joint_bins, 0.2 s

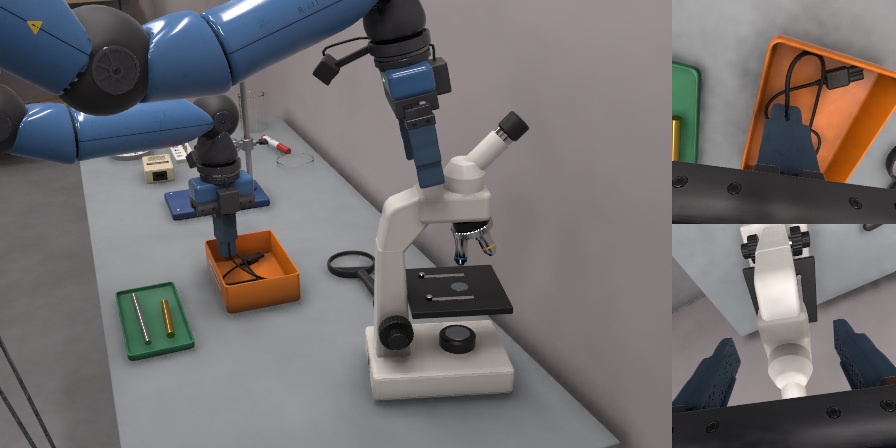R joints -27 45 61 -5 -96 27, 657 56 1102, 20 0 -98, 2 100 0, 88. L joints 25 -1 89 0 -87 -96, 391 363 861, 0 0 -100, 94 33 0, 2. Torso joints 835. Base. Camera 488 -797 1411, 7 91 -41, 100 -9 -3

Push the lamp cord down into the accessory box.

128 128 127 128 128 128 239 128 134 106 128 144 131 1 128 128 128 128
